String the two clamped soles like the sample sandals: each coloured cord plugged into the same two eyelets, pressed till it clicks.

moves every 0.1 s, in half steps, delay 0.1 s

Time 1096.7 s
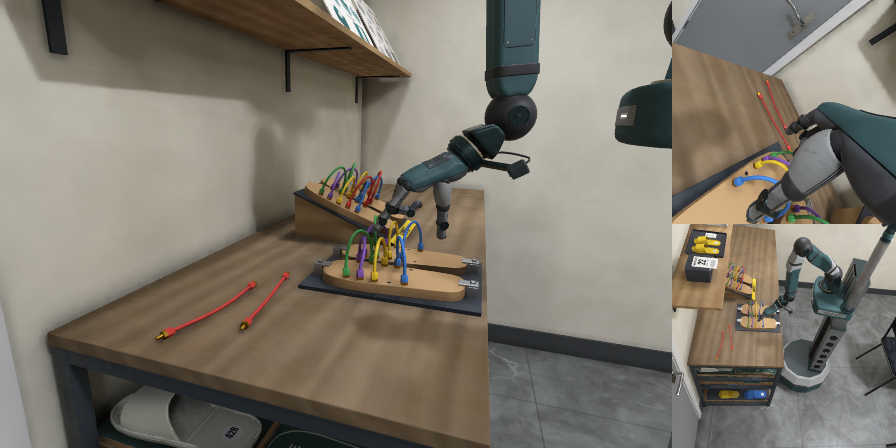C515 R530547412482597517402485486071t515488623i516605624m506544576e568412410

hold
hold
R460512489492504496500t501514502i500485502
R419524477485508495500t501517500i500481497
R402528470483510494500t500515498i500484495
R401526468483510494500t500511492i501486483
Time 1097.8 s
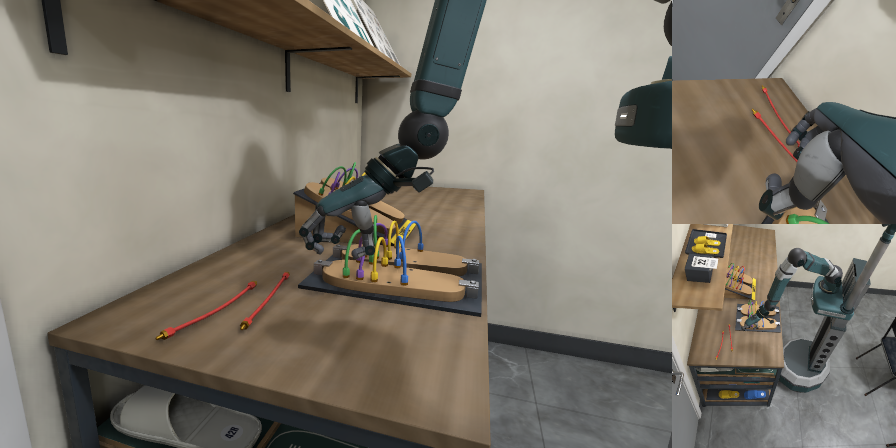C515 R496558401491600498400491502027t516516608i516573608m506544574e559425405

R403526470485514495500t500503499i500496500
R403528470485514495500
R409532472485514495500
R430546479488512496500t500502500
R455554489493508498500
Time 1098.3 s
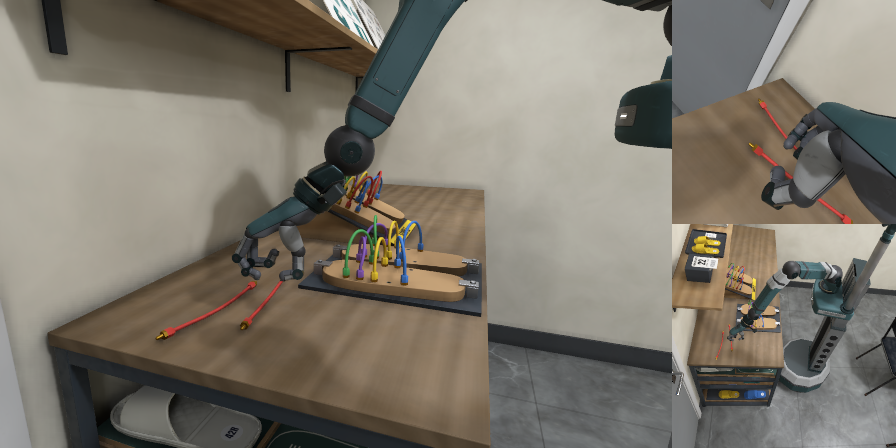C515 R468567392497599484401500516017t517523606i517567608m506544574e551447401

R479538495t500500499i500498499
Rt500503499i501495498m500500498
R500500500t500501500i500501500m500499500
R501500502i500502501m500500501
R500506500m500500501
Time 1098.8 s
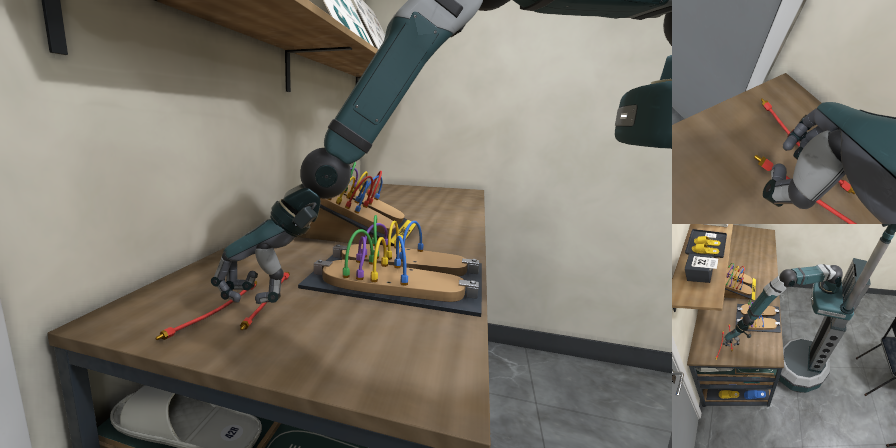C515 R464573391497598482402501518012t517527606i518565607m506543573e550453401

R498526494504494500500
R498546488506490500500
R498546490504492500500
R499532496
R500516500
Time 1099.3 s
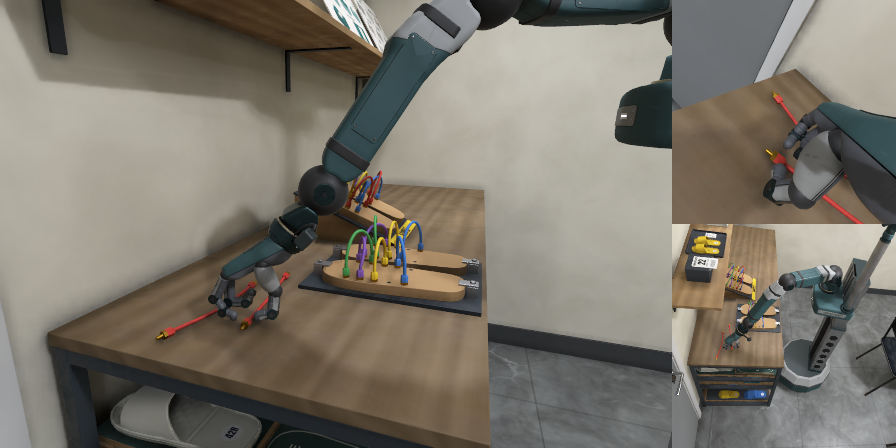C515 R464581389498599485401500513013t517527606i518567608m506543574e549462400

hold
hold
Rt501505500i500495500
hold
hold
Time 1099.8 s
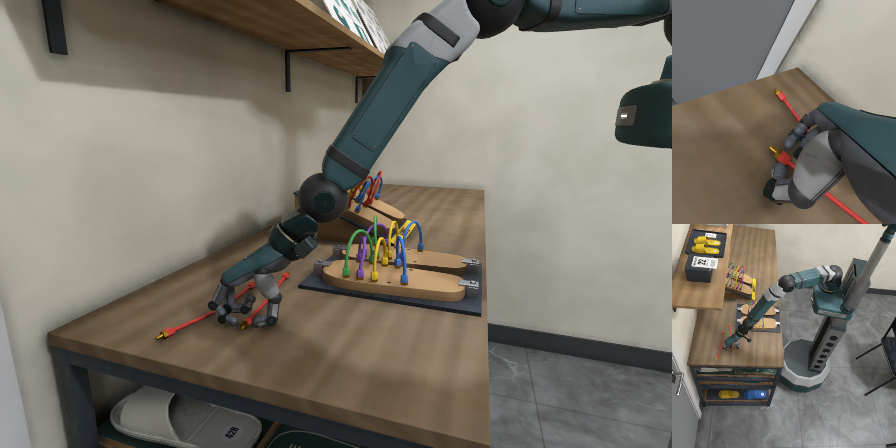C515 R464582389498599485401500513011t517529606i518565608m506543574e549462400

Ri500495500
Ri501495500
Rt500497500
Ri501495500
hold
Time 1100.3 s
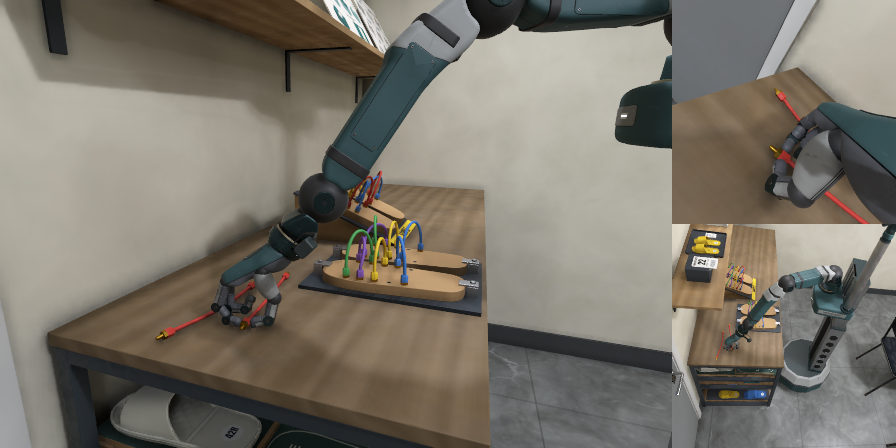C515 R464582389498599485401499513005t518530605i519558607m506543574e549462400

Rt500498501i500496501
Ri500496500
Ri499500500
Rt500502500i500499499m500500499
Rt500504499i500497498m500500497
